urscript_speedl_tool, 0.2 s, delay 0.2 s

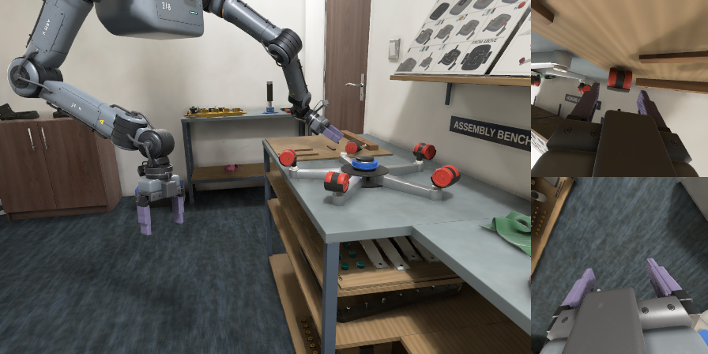R -278 375 804, -1 99 -12, -56 -10 -82, 94. L 306 289 1448, 76 55 -33, 40 -1 92, 70. Base. Camera 363, -1 30 95, 100 3 0

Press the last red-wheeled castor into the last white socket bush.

speedl(in_tool([0.000, 0.000, 0.000, 0.00, 0.00, 0.00]), a=5) # right
rq_move(0) # right
speedl(in_tool([-0.002, 0.002, 0.085, -0.02, 0.00, -0.01]), a=5) # left
rq_move(66) # left
set_base([0.000, 0.000, 0.00])
